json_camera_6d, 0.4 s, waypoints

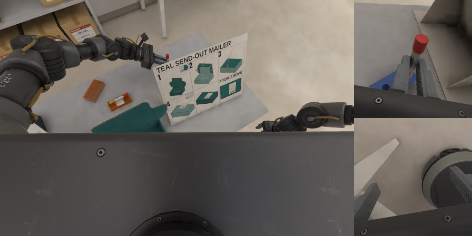R 425 106 751, 0 35 94, 1 94 -35, 110. L -58 -285 750, 88 9 47, 10 93 -36, 12. Base. Camera 1490, 0 -35 -94
{"right": {"position": [0.425, 0.106, 0.751], "rotation": [1.000, -0.006, 0.000, 0.006, 0.937, -0.349], "gripper": 0.110}, "left": {"position": [-0.058, -0.285, 0.750], "rotation": [0.469, -0.363, -0.805, 0.098, 0.927, -0.361], "gripper": 0.012}, "base": [0.000, 0.000, 0.000]}

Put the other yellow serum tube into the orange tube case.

{"right": {"position": [0.425, 0.106, 0.751], "rotation": [1.000, -0.006, 0.000, 0.006, 0.937, -0.349], "gripper": 0.110}, "left": {"position": [-0.116, -0.238, 0.741], "rotation": [0.772, -0.414, -0.483, 0.211, 0.883, -0.420], "gripper": 0.008}, "base": [0.000, 0.000, -0.001]}
